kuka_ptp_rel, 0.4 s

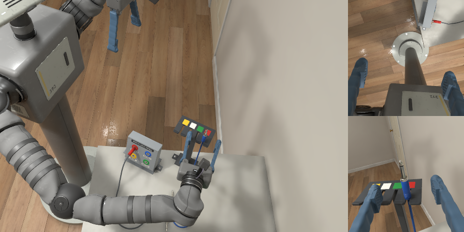R joints 71 26 -56 55 -67 89 77, 667 -36 326, -8 99 -15, 100 8 0, 83. L joints 143 29 -89 99 -89 135 -158, 328 90 551, 0 0 -100, -9 -100 0, 124. Camera 674 -561 1181, -13 56 -82, 93 35 9

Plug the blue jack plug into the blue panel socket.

R: PTP_REL {A1 -0.08, A2 -0.32, A3 -0.07, A4 0.25, A5 0.03, A6 -0.50, A7 0.23}
R: GRIP(28.1)
